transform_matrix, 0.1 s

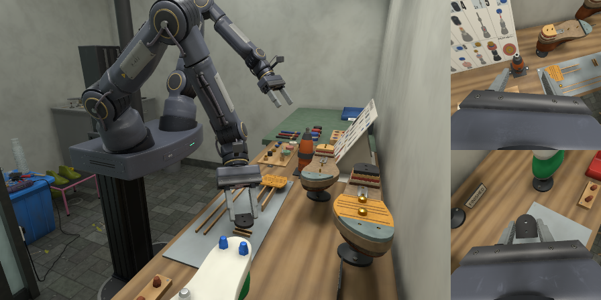R 517 -253 881, 38 -56 -74, -82 -57 0, 46. L 475 284 1067, 63 -23 -74, -34 -94 0, 70. Base. Camera 728 -788 1249, -41 85 -33, 90 43 -2
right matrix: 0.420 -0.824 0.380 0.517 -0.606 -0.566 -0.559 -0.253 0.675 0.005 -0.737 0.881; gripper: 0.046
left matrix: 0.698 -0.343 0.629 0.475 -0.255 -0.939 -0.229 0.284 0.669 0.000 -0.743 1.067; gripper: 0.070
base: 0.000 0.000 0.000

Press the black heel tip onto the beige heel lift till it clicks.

right matrix: 0.520 -0.713 0.470 0.524 -0.524 -0.701 -0.484 -0.237 0.675 0.006 -0.738 0.899; gripper: 0.036
